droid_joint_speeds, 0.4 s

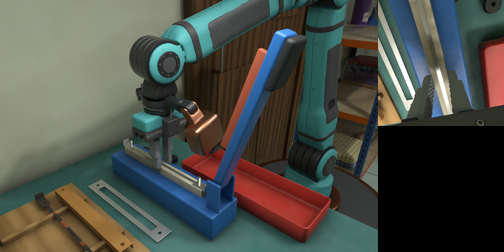R joints 1 6 103 0 71 -100, 702 -16 90, 0 0 -100, -99 -16 0, 22. Camera 990 464 442, -54 -72 -43, -80 61 0

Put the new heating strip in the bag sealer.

[0.02, 0.04, -0.16, 0.00, 0.13, -0.03, 0.78]
